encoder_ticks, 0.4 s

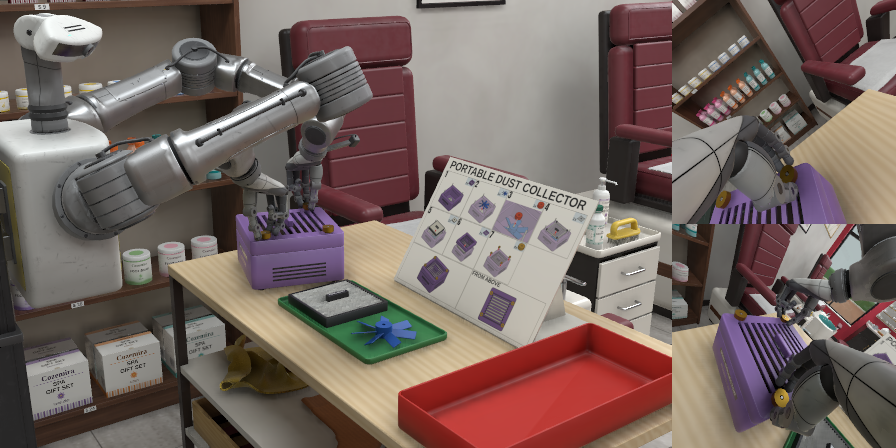R joints 108 42 -92 123 -115 67 -85, 478 15 133, 0 0 -100, 95 31 0, 30, tips 15 28 134, 26 74 135, 7 74 136, -11 43 71. L joints 106 36 -106 72 -87 98 -44, 665 148 132, 0 0 -100, -7 -100 0, 22, tips 15 -28 134, 26 -67 135, 7 -66 136, -11 -44 72. Torso joints 645. Base. Camera -277 -1427 669, 52 80 -31, 84 -55 -1
3282,2529,1006,3448,739,2816,1081,30,15,28,134,26,74,135,7,74,136,-11,43,71,3255,2452,836,2864,1063,3163,1552,22,15,-28,134,26,-67,135,7,-66,136,-11,-44,72,645,0,0,2048

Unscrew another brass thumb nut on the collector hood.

3290,2499,1010,3435,756,2884,1173,30,14,28,134,26,74,135,7,74,136,-11,43,71,3243,2433,837,2808,1099,3202,1604,5,16,-37,133,25,-66,134,7,-62,134,-11,-44,69,645,0,0,2048
